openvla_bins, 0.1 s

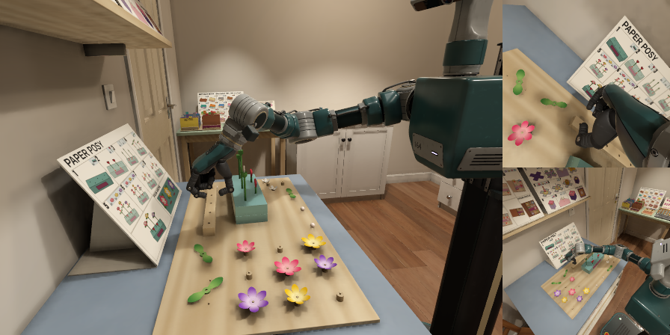R -96 74 663, 5 94 33, -98 11 -19, 17, tips 17 23 107, 17 67 108, 6 43 74, -10 40 66, -21 39 59. Base. Camera 404, -3 -95 -32

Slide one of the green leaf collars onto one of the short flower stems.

125 143 123 128 133 129 47 128 128 127 128 127 127 128 128 126 128 129 127 128 128 127 128 128 128
